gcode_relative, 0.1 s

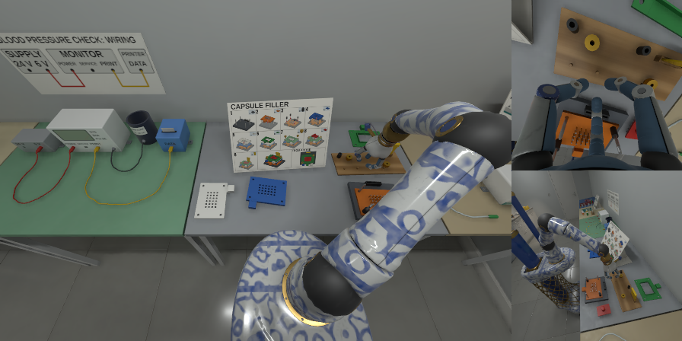R 527 -309 90, 18 -2 -98, -19 -98 -2, 29, tips 0 -22 146, 19 11 146, -19 11 146. Base. Head 0 55. Camera 12 151 750, 57 0 -82, 0 -100 0

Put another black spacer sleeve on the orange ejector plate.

G91 G1 X16.8 Y13.7 Z-7.0 A1.0 B0.0 C-1.8 S28.5
